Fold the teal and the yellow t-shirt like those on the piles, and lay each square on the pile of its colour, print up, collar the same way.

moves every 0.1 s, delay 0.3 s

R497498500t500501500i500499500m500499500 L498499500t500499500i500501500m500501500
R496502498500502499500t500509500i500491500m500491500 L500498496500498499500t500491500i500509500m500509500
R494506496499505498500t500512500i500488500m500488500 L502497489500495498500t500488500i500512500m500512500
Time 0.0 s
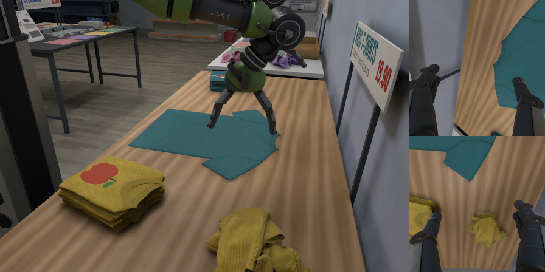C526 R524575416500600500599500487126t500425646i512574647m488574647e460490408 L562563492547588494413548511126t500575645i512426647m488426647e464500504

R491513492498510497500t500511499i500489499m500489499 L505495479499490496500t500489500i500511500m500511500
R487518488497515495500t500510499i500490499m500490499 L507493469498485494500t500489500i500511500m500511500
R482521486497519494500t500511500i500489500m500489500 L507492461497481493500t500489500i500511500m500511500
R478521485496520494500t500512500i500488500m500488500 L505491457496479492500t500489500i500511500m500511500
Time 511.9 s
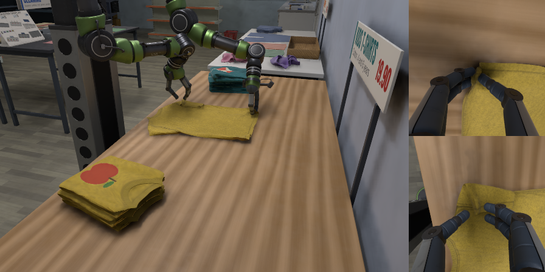C526 R473611573520597515595484473026t500478646i512521646m488521647e411544508 L552620553506600493471495404004t500509646i512490647m488485646e477535599

Lt500498499i500508499m500505500
Li500504498m500506500
hold
Lm500506500
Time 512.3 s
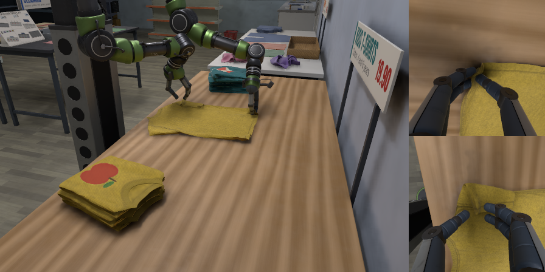C526 R473611573520597515595484473026t500478646i512521646m488521647e411544508 L551620552506600493471495404000t500505647i512490648m488488647e476536599

Lm500507499
hold
Lm500507499
Lt500491496i500507497m500507497
Lt500479488i500517492m500517492
L498502499499500500500t500469479i500525486m500525486
R500500500499499500500 L498501500497500500500t500467476i500528484m500528484
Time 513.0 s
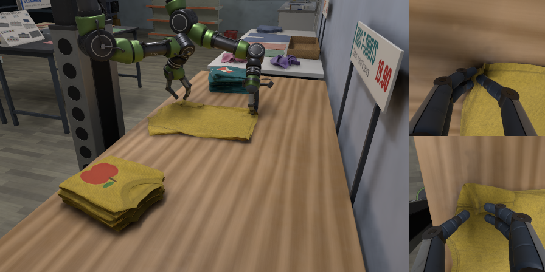C526 R473611573520597515595484473026t500478646i512521646m488521647e411544508 L551620552506600493471495404000t500507646i512492647m488492648e477535599

R500501500498498501500 L499500501493500500500
R501501501496496502500 L499498503490500500500t500468477i500527485
R501501502496495502500 L499497503488500500500
R502500502495495502500 L499496504487500500500
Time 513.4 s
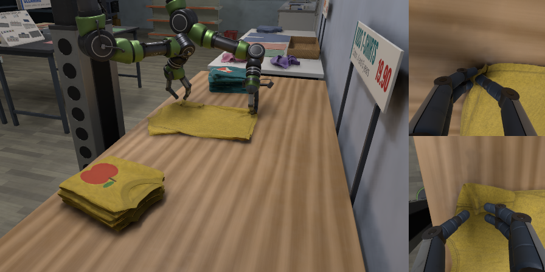C526 R473611573520597515595484474026t500478646i512521646m488521647e411544508 L551620552506599491471493405000t500505645i512493647m488493647e476536599

R501501502495495502500 L500496504486500500500
R501502502495495502500 L500496503486500500500
R501503502495495502500 L500496503486500500500
R500505501495495503500 L500495503487500500500
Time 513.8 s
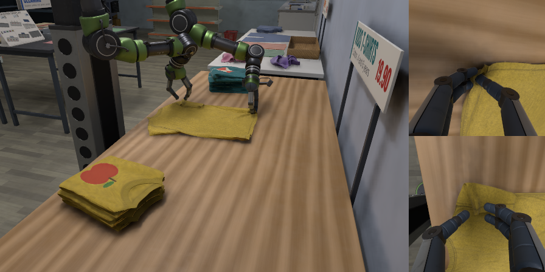C526 R474612573517598511597485480026t500478646i512521646m488521647e414544511 L551619552505597477471479407000t500505645i512493647m488493647e476536602

R501508501496496502500 L499496502489500500500
R500513500497497502500 L500497502492500499500
R499515500
R499514500 L499499500
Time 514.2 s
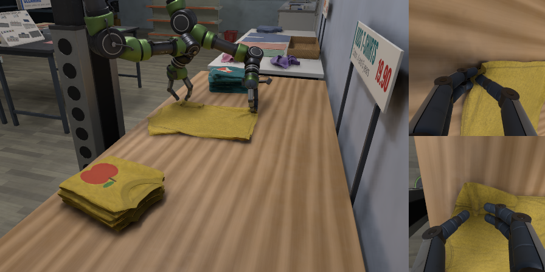C526 R474613574514599506598487487026t500478646i512521646m488521647e418543514 L552618553505593463471466411000t500505645i512493647m488493647e476536604

R499510500 L499499499500500500500
R499506499
hold
hold
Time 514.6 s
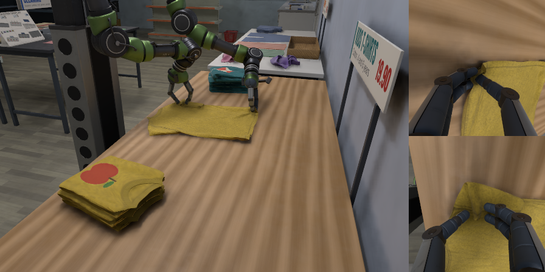C526 R475618574512599505599488488026t500478646i512521646m488521647e420543516 L552618553506591459470462412000t500505645i512493647m488493647e477536605

hold
R499502500t500504500i500496500m500496500
R498503500t500505500m500495500
R498503500t500505500i500495500m500495500
Rt500505500i500495500m500495500
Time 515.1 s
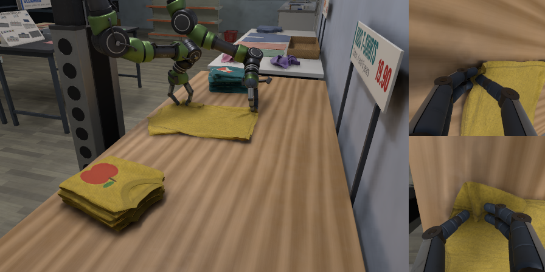C526 R475619574513599505599488488024t500479646i512520646m488520647e420543516 L552618553506591459470463412000t500505645i512493647m488493647e477536605

Rt500505500i500495500m500495500
Rt500505500i500495500m500494500
Rt500505500i500495500m500494500
Rt500505500i500495500m500494500
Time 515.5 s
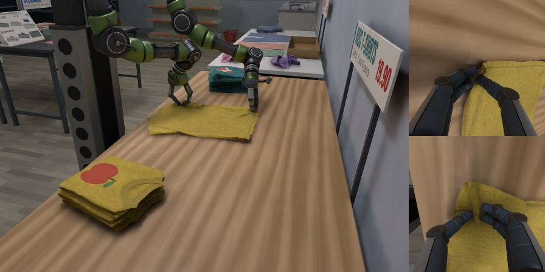C526 R474620574513599505599488488012t500486646i512515647m488515647e420543516 L552618553506591459470463412000t500505645i512493647m488493647e477536605

Rt500505500i500495500m500494499
R498501500t500505500i500495500m500493499
Rt500505500i500494500m500494500
Rt500506500i500494500m500494500
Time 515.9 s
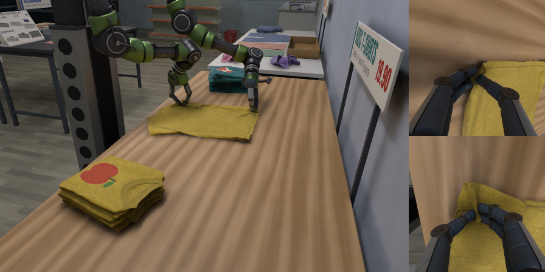C526 R474620574513599505599488488001t500491646i512510647m488509647e420543516 L552618553506591459470463412000t500505645i512493647m488493647e477536605

R498501499t500502499i500493499m500498499
Rt500509496i500492497m500492497
Rt500522488i500482491m500481491
Rt500532478i500473484m500473485
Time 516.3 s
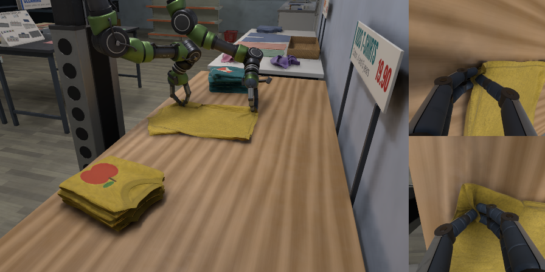C526 R474619574513599505599488488000t500493647i512507649m488508648e420543516 L552618553506591459470463412000t500505645i512493647m488493647e477536605

Rt500535475i500471482m500471483 L499499500
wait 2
R498495499501500498500 L498497499502500499500
R499489498503500496500 L498495499505500498500
R500481497505500494500 L497491496508499496500
R501474496506500492500 L497488494511498494500
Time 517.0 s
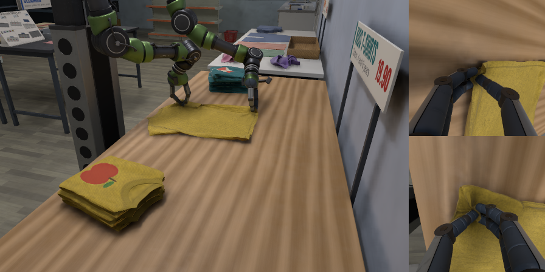C526 R474619574513599505598488488000t500495646i512506648m488505647e419543515 L552618553506591460470463412000t500505645i512493647m488493647e476536605

R501470494507500490500 L495487491513498493500
R500469492506500489500 L495486489515498492500
R498470488506499490500 L494487486515498492500
R497472484505498490500 L494488484515498492500
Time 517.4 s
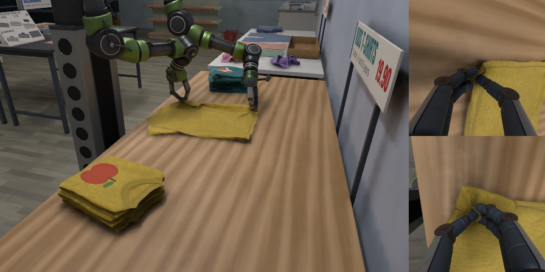C526 R475612573521597511597480487000t500495645i512506647m488505647e414544511 L551615552511595470470474408000t500505645i512493647m488493647e470539604

R496475479504497491500t500533477 L494491483514498492500
R495479476503497491500 L494493482514498493500
R494486473502496492500 L493496481514498492500
R494492471501496492500 L493497480515498492500
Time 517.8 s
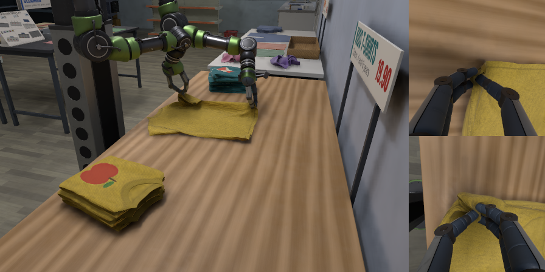C526 R475603569531593517595470487000t500495645i512506647m488505647e406544504 L550611548520597487471493405000t500505645i512493647m488493647e465540602

R494499469500496493500 L492499480515498492500
R493504469500497494500 L493501481515498492500
R493508469500497495500 L494503482514498492500
R493511470499497496500 L494505484514498492500
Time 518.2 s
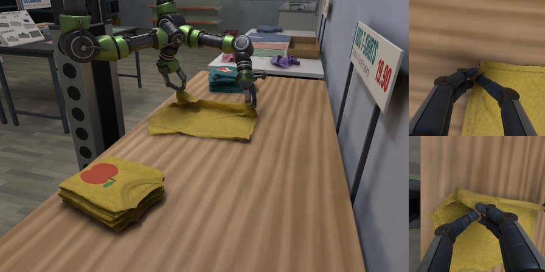C526 R473599559539590521592463491000t500495645i512506647m488505647e397543498 L548610542528596504473512404000t500505645i512493647m488493647e463540598

R493513471499497497500 L494507486514498492500
R493516472498497497500 L495508487514498492500
R494518474498497498500 L495510489513498493500
R494521476497497499500 L496510491513498493500
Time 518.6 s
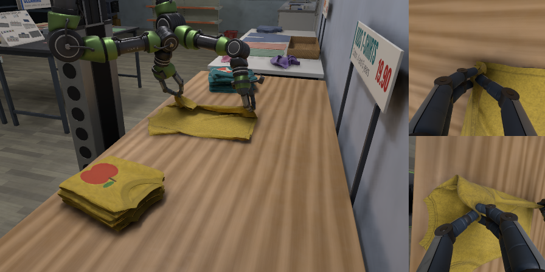C526 R472602549542588522591458494000t500495645i512506647m488505647e388541495 L547612537536591520477529407000t500505645i512493646m488493647e463539594

R495523479496498500500 L497510493512498493500
R495525482496498500500 L498510496512499493500
R496523485496498500500 L498508497510499494500
R497518489 L499506499508499496500
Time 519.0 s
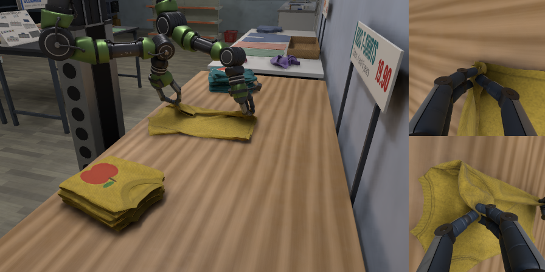C526 R470609541543588521590457498000t500495645i512506647m488505647e384540495 L546615534543584534482545412000t500505645i512493646m488493647e465537588

R498510494 L499503500
R499505497499500500500 L499501501502500499500
R499501500
hold
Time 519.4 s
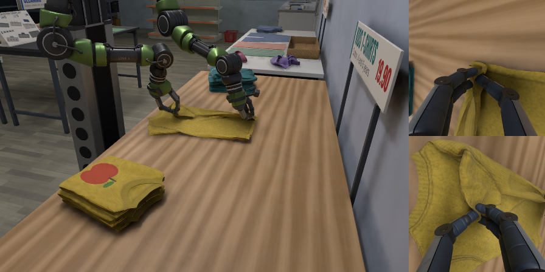C526 R469616537542589519590457501000t500495645i512506647m488505647e383540496 L546617533546577543486554417000t500505645i512493646m488493647e466535583

hold
hold
hold
hold
R500500502 L500500501
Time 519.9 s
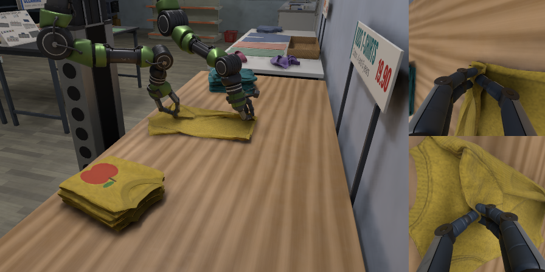C526 R469616536542589519590457501000t500495645i512506647m488505647e383540496 L545618533547577543486555418000t500505645i512493646m488493647e466535583

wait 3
L499499501
hold
hold
R498499500
R496500499
R493500498501501501500
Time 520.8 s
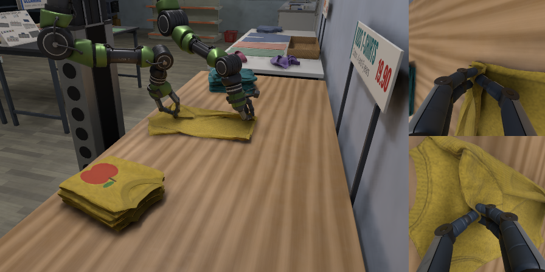C526 R469616537542589519590457501000t500495645i512506647m488505647e383540496 L545618533547577543486555418000t500505645i512493646m488493647e466536583

R491501497
R490501497501502501500
R489501496501502501500
R490501497
R492501498501501501500
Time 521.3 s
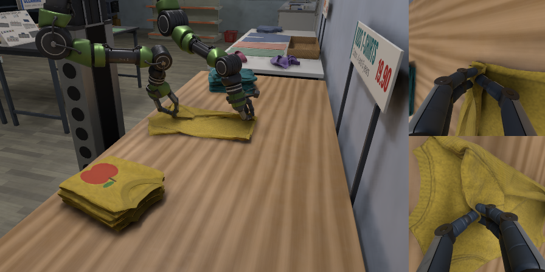C526 R467616536542589519591458500000t500495645i512506647m488505647e381540496 L545618533547577543486555418000t500505645i512493646m488493647e466536583

hold
hold
R499500500
hold
